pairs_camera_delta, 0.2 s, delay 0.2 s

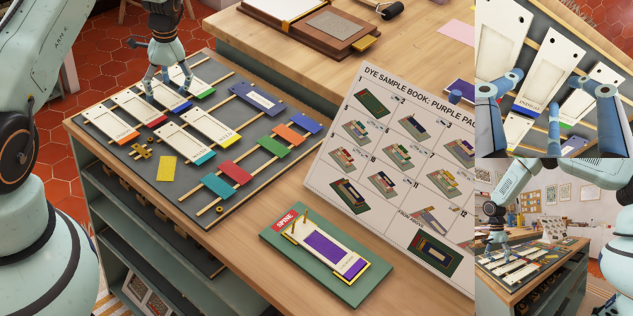R -179 -186 1402, -3 71 70, 69 -49 53, 71, tips 0 -61 147, 30 17 146, -29 17 146. Base. Camera 880, 3 -72 -70

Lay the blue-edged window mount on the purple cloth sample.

position x=+0 y=+6 z=+6 rotation rx=+0.1 ry=+0.0 rz=+0.0 grip=-1 thumb thumb_x=+0 thumb_y=+0 thumb_z=+0 index index_x=+0 index_y=+0 index_z=+0 middle middle_x=+0 middle_y=+0 middle_z=+0 | base forward=+0 left=+0 turn_left=+0.0
